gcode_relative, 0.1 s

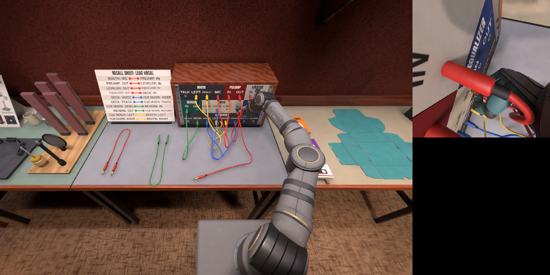R 706 -8 137, 55 74 -37, 2 -46 -89, 1, tips 13 29 90, 15 48 93, 5 38 52. Base. Head 0 49. Camera 16 158 710, 66 0 -75, 0 -100 0

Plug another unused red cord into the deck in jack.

G91 G1 X-0.4 Y-0.1 Z-0.1 A0.0 B0.0 C0.0 S2.3
M100 (thumb) -0.6 -2.5 0.5
M100 (index) -0.5 2.0 0.5
